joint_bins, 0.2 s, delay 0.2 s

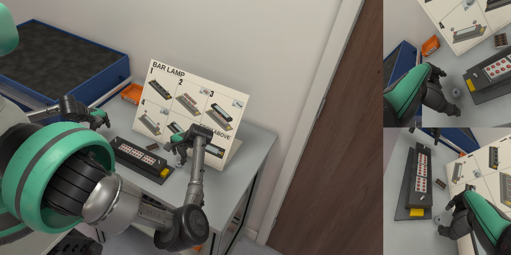R joints 29 35 -36 87 65 -63 -39, 491 -145 55, 0 -1 -100, 48 88 -1, 26, tips 15 18 124, 15 75 126, 7 43 74, -10 41 66, -21 39 59. L joints 7 37 -33 117 6 -73 50, 426 172 58, 0 0 -100, -99 -10 0, 59, tips 15 4 125, 15 -97 126, 6 -43 74, -10 -40 65, -22 -39 59. Torso joints 402. Base. Camera -199 -571 939, 65 36 -67, 52 -85 5

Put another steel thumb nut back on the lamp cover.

126 128 129 126 130 131 124 66 128 128 128 128 128 128 128 128 128 128 128 128 128 128 128 128 128 128 127 127 129 128 146 128 124 129 128 135 128 128 128 128 128 128 128 128 128 128 128 128 128 128
